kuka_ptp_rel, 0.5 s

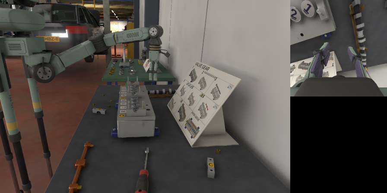R joints -37 113 90 65 68 99 -12, 835 27 166, 0 0 -100, 30 96 -1, 54. Torso joints 602. Base. Camera 681 -1053 418, 9 94 -33, 100 -9 2

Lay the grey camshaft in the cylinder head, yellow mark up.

PTP_REL {A1 -1.16, A2 -4.68, A3 5.25, A4 -12.28, A5 3.44, A6 -2.56, A7 -4.92}
